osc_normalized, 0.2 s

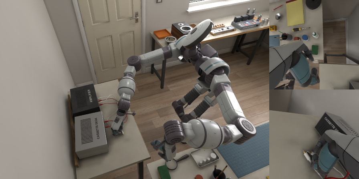R 857 190 3, 2 1 -100, 84 55 2, 0, tips 23 45 132, 28 69 135, 9 55 80. L 708 577 331, 34 -61 -72, 41 -59 70, 16, tips 24 -33 133, 25 -84 135, 8 -54 93. Base. Camera 943 1005 1277, -20 -68 -70, -95 32 -4

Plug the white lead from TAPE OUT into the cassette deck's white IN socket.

[-0.001, 0.001, 0.048, 0.013, 0.016, -0.056, 1.00, 0.000, 0.000, 0.000, 0.000, 0.000, 0.000, 0.000, 0.007, -0.009, 0.000, 0.000, 0.000, 0.000, 0.000, 0.000, 0.73, 0.000, 0.000, 0.000, 0.000, 0.000, 0.000, 0.000, 0.000, 0.000, 0.000, 0.000, 0.000]
